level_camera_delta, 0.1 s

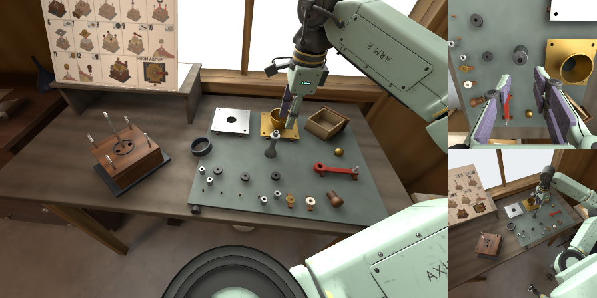R 171 328 405, -1 100 0, 13 1 99, 35. Base. Camera 486, 0 75 67, 100 0 0

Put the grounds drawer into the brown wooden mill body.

R547512533500520499500 B500500500
